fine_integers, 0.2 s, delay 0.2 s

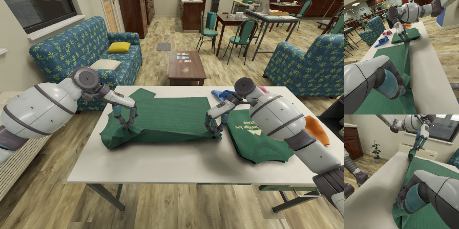R 630 -220 878, -35 -1 -94, 2 100 -2, 0, tips 20 48 152, 33 55 152, 6 63 154. L 623 205 952, -26 0 -97, -40 91 11, 0, tips 19 -45 153, 25 -64 155, 6 -61 153. Base. Head 0 45. Camera 202 0 1435, 71 0 -71, 0 -100 0
63025,-21953,87844,-295,-27887,216,0,2035,4756,15232,3302,5458,15206,592,6311,15408,62262,20531,95188,6140,-28193,-858,0,1900,-4532,15316,2535,-6432,15493,571,-6052,15350,0,0,0,-8,7863

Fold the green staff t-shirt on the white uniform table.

64470,-22087,87608,-284,-27001,203,0,2442,7025,14349,2860,4526,14744,663,5473,14981,65203,20417,94150,5249,-27555,-903,0,2439,-7049,14333,2866,-4597,14715,678,-5473,14976,1,5,0,0,7857
